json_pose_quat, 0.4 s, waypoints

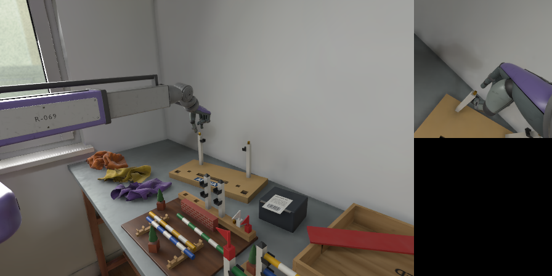R 879 -8 217, 12 11 -99, 99 -1 12, 12, tips 15 26 122, 15 70 123, 6 35 86, -9 31 78, -18 31 70. Base. Camera 26 -688 512, 76 57 -30, 59 -81 -4
{"arm": {"position": [0.879, -0.008, 0.217], "rotation": [0.003, 0.706, 0.703, 0.085], "gripper": 0.012, "thumb": [0.015, 0.026, 0.122], "index": [0.015, 0.070, 0.123], "middle": [0.006, 0.035, 0.086], "ring": [-0.009, 0.031, 0.078], "little": [-0.018, 0.031, 0.070]}, "base": [0.000, 0.000, 0.000]}

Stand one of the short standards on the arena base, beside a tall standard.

{"arm": {"position": [0.869, -0.021, 0.216], "rotation": [0.005, 0.681, 0.727, 0.087], "index": [0.015, 0.071, 0.123], "middle": [0.006, 0.036, 0.087], "little": [-0.018, 0.032, 0.071]}}
